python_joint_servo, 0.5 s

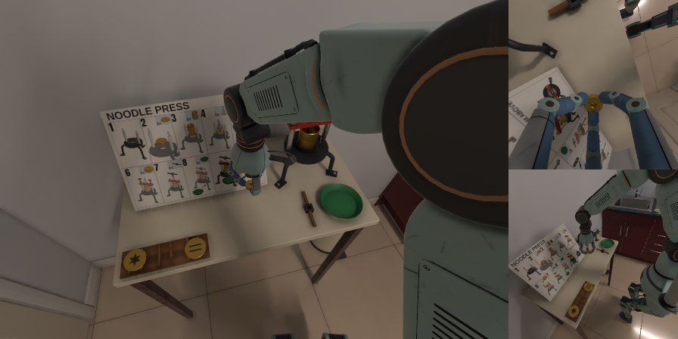R joints -28 18 103 -5 52 -106, 407 220 142, 0 0 -100, -73 68 0, 21, tips 0 -17 146, 16 9 147, -17 10 146. Torso joints 260. Base. Camera 49 210 653, 62 0 -78, 0 -100 0
arm.servo_j([-0.491, 0.306, 1.796, -0.088, 0.910, -1.850])
arm.gripper.move(0.021)
arm.move_thumb(0.000, -0.017, 0.146)
arm.move_index(0.016, 0.009, 0.147)
arm.move_middle(-0.017, 0.010, 0.146)
torso.move(0.260)
base.move(0.000, 0.000, 0.000)

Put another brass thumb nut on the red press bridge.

arm.servo_j([-0.304, 0.278, 1.555, -0.052, 1.168, -2.069])
arm.gripper.move(0.007)
arm.move_thumb(0.000, -0.001, 0.138)
arm.move_index(-0.005, -0.003, 0.135)
arm.move_middle(0.001, -0.001, 0.135)
